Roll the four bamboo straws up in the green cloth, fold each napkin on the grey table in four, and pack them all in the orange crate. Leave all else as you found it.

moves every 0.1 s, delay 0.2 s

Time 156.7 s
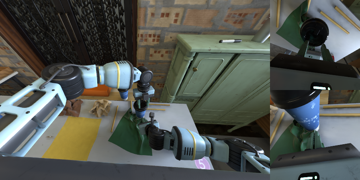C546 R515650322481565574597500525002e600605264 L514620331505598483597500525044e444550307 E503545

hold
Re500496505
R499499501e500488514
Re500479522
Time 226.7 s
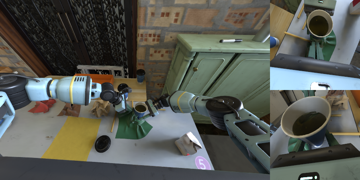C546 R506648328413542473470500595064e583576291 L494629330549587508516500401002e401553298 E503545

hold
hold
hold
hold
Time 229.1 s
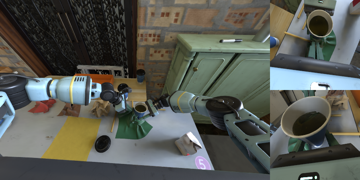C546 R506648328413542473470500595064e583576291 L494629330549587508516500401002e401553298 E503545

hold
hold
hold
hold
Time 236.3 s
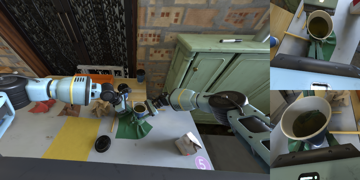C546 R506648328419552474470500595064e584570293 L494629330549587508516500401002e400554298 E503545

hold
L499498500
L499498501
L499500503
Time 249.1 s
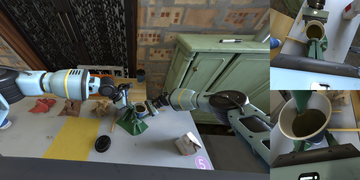C546 R506649328419553475471500596062e584570293 L496618328549587508516500401002e400547298 E503545

hold
hold
hold
hold
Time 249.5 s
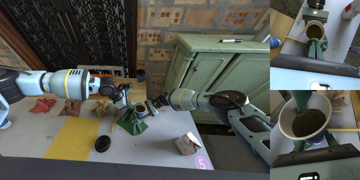C546 R506649328419553475471500596062e584570293 L496618328549587508516500401002e400547298 E503545

hold
hold
hold
hold
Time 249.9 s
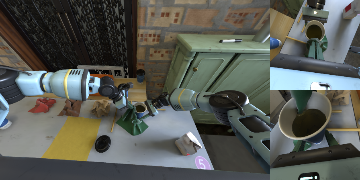C546 R506649328419553475471500596062e584570293 L496618328549587508516500401002e400547298 E503545

hold
hold
hold
hold
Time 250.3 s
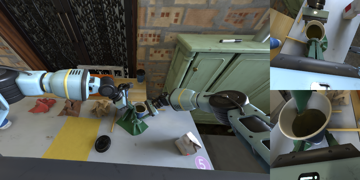C546 R506649328419553475471500596062e584570293 L496618328549587508516500401002e400547298 E503545

hold
hold
hold
hold
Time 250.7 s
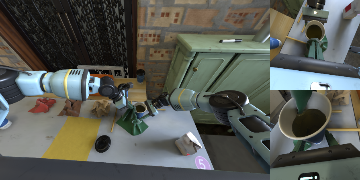C546 R506649328419553475471500596062e584570293 L496618328549587508516500401002e400547298 E503545

hold
hold
hold
hold
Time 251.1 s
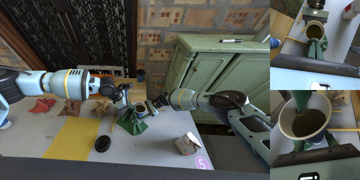C546 R506649328419553475471500596062e584570293 L496618328549587508516500401002e400547298 E503545

hold
hold
hold
L500496502
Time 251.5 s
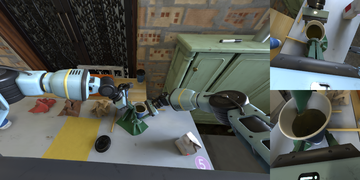C546 R506649328419553475471500596062e584570293 L496618328549587508516500401002e400547298 E503545

L500492505
hold
hold
hold
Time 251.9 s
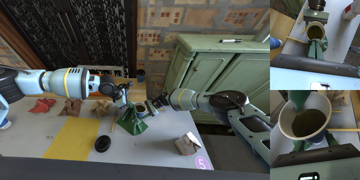C546 R506649328419553475471500596062e584570293 L496616329549587508516500401002e400546298 E503545

L500499500
L500497499
L500492498
L499492498
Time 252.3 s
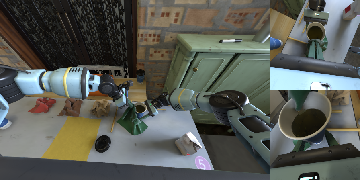C546 R506649328419553475471500596062e584570293 L496616329549587508516500401002e400546298 E503545

L499496499
hold
L500500500
hold
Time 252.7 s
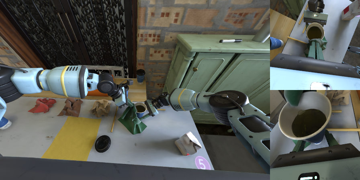C546 R506649328419553475471500596062e584570293 L496613329549587508516500401002e400545298 E503545

L500499499
L499495499e499494499
L497491498
L498492499
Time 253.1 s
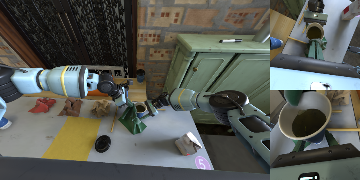C546 R506649328419553475471500596062e584570293 L496613328549587508516500401002e400545298 E503545

L499496499
hold
hold
hold
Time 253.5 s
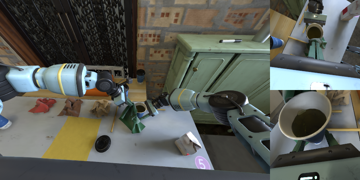C546 R506649328419553475471500596062e584570293 L496611328549587508516500401002e399543297 E503545

hold
hold
hold
hold
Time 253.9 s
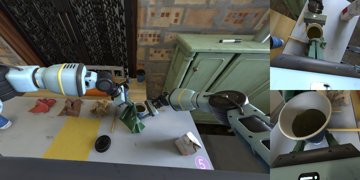C546 R506649328419553475471500596062e584570293 L496611328549587508516500401002e399543297 E503545

hold
L500500500
hold
hold
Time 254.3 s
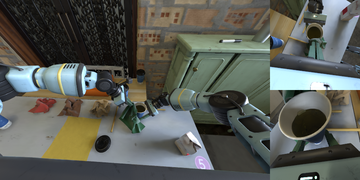C546 R506649329419553475471500596062e584570293 L496611328549587508516500401002e399543297 E503545

hold
hold
hold
hold
